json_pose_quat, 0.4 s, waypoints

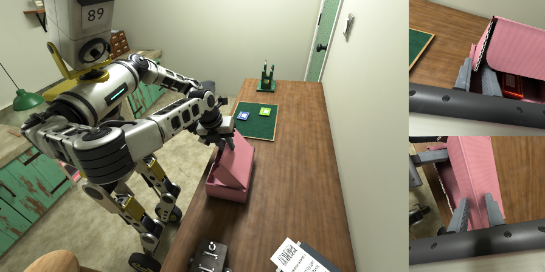R 479 0 161, 28 20 -94, 96 -5 27, 28. L 474 105 96, 93 -2 -37, -1 -100 1, 18. Camera 595 -511 639, -27 73 -63, 96 28 -9
{"right": {"position": [0.479, 0.000, 0.161], "rotation": [0.025, 0.705, 0.688, 0.172], "gripper": 0.028}, "left": {"position": [0.474, 0.105, 0.096], "rotation": [0.008, 0.828, -0.003, 0.561], "gripper": 0.018}}

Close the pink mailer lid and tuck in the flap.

{"right": {"position": [0.478, 0.000, 0.158], "rotation": [0.029, 0.701, 0.691, 0.176], "gripper": 0.027}, "left": {"position": [0.444, 0.118, 0.097], "rotation": [0.008, 0.828, -0.003, 0.560]}}
